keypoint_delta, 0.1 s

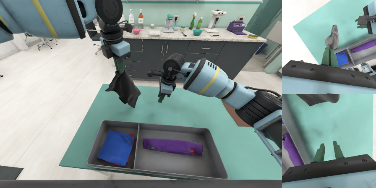R 106 413 371, -13 99 2, 11 -1 99, 28. L -89 235 373, 2 99 10, 70 6 -71, 2. Base. Head 0 46. Camera 1346, 0 72 70, 100 0 0

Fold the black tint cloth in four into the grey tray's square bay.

R500500500 L500497498505501499494501500
